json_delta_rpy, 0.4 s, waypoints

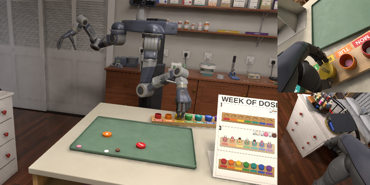R 420 -370 1101, 0 0 -100, 97 -26 0, 96, tips 15 -12 123, 21 106 124, 4 106 125, -13 107 122, -28 104 102. L 120 545 849, 0 0 -100, -52 -86 0, 35, tips 15 -20 124, 24 -69 125, 6 -71 125, -10 -40 64, -21 -39 57. Base. Camera 1013 1368 1290, -57 -77 -27, -81 58 7

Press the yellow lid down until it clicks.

{"right": {"position": {"x": 0.1, "y": 0.1, "z": -0.1}, "thumb": {"thumb_x": 0.0, "thumb_y": 0.1, "thumb_z": 0.0}, "index": {"index_x": 0.0, "index_y": -0.1, "index_z": 0.0}, "ring": {"ring_x": 0.0, "ring_y": -0.1, "ring_z": 0.0}}, "left": {"position": {"x": -0.6, "y": -0.2, "z": 17.3}, "grip": 0.21, "thumb": {"thumb_x": 2.0, "thumb_y": -13.1, "thumb_z": -1.8}, "index": {"index_x": -1.0, "index_y": 7.9, "index_z": -1.6}, "middle": {"middle_x": 0.0, "middle_y": 4.9, "middle_z": -0.9}, "ring": {"ring_x": 0.1, "ring_y": -1.0, "ring_z": -6.5}, "little": {"little_x": -0.2, "little_y": -1.6, "little_z": -4.8}}}
